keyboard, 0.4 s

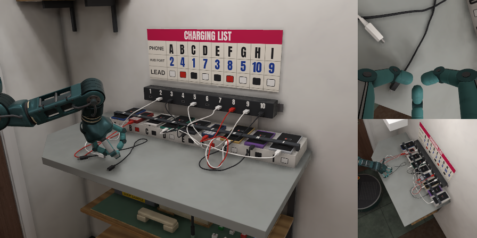R -212 447 974, 43 86 26, 89 -36 -30, 16, tips 0 -17 134, 14 8 134, -13 8 134. Base. Camera 491, -1 33 95, 100 3 0

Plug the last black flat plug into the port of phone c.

> d3 r10 w12 k4 q28 l12 z6 thumb 0 -3 2 index 3 2 2 middle -3 2 2
